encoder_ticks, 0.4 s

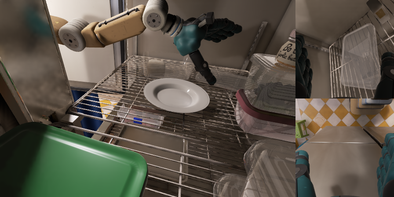R joints 23 139 124 -36 85 118, 291 -339 1436, 0 0 -100, 0 100 0, 156, tips 0 -96 181, 43 93 184, 14 93 184, -14 93 184, -43 93 184. L joints 76 18 37 -8 -53 65, 941 301 1378, 86 27 -44, -15 -68 -72, 156, tips 0 97 180, 43 -93 183, 14 -93 183, -14 -93 183, -43 -93 183. Torso joints 696. Camera 810 -260 1515, -17 81 -55, 97 24 6
2315,3630,3454,1635,3019,3390,156,0,-96,181,43,93,184,14,93,184,-14,93,184,-43,93,184,2913,2251,2468,1953,1447,2793,156,0,97,180,43,-93,183,14,-93,183,-14,-93,183,-43,-93,183,696

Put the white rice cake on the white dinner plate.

2315,3630,3454,1634,3019,3390,156,0,-96,181,43,93,184,14,93,184,-14,93,184,-43,93,184,2948,2266,2509,1984,1376,2712,156,0,96,180,43,-93,184,14,-93,184,-14,-93,184,-43,-93,184,697
